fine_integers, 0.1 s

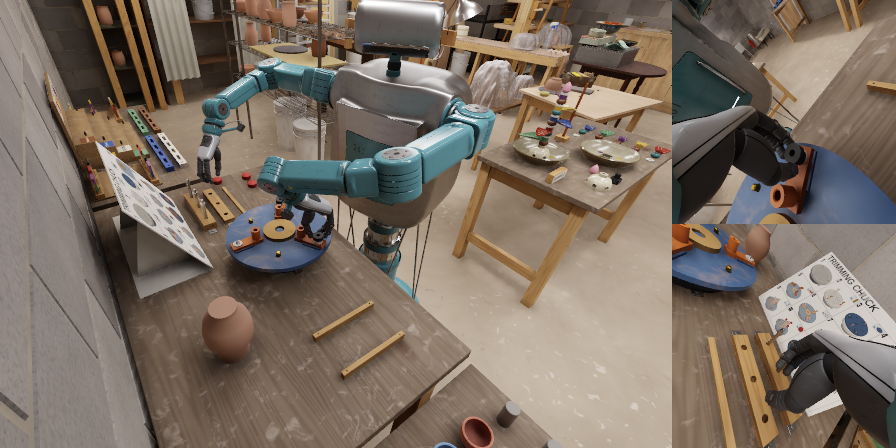R 399 -460 112, 0 0 -100, 92 39 0, 35, tips 15 22 124, 24 72 125, 6 71 126. L 387 18 120, -1 -5 -100, 91 -41 1, 17, tips 12 -29 124, 25 -65 126, 6 -57 124. Base. Camera 910 509 706, -61 -50 -61, -65 76 3
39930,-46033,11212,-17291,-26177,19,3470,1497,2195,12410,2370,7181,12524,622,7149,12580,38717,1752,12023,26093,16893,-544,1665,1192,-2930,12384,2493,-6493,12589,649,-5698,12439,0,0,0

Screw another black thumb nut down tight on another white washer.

39974,-46047,11202,-17289,-26176,23,3471,1509,2133,12396,2369,7187,12522,620,7143,12584,38998,2194,12022,26069,17204,-404,222,1292,-3430,12284,2393,-6093,12489,649,-5498,12339,-1,-2,0
